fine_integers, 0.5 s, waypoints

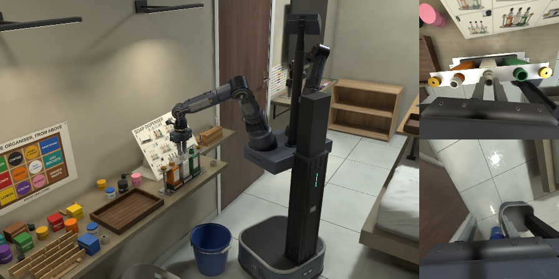R 401 -439 197, 0 0 -100, -100 -4 0, 55. L 144 626 173, 0 0 -100, 18 -98 0, 19. Base. Camera -1305 1409 982, 76 -50 -41, -56 -83 -2
40122,-43934,19668,-22656,21705,17,5508,14399,62608,17293,-31289,-2760,-28,1911,0,0,0

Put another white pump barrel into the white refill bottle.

40123,-43931,19668,-22657,21706,27,5508,14420,62656,16826,-31292,-2759,-41,3210,15,1,1
